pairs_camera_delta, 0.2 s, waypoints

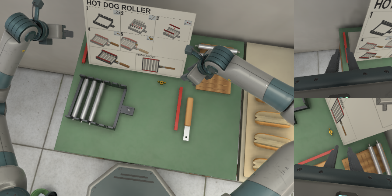R 162 -96 1032, -22 7 97, 64 -75 20, 33. L -318 -253 1018, 22 -17 96, 97 9 -21, 23. Base. Camera 1911, -1 -30 -96

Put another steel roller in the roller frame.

R: position x=+67 y=-33 z=+12 rotation rx=+0.6 ry=-3.9 rz=-12.4 | L: position x=+0 y=+0 z=+0 | base forward=+0 left=+0 turn_left=+0.0
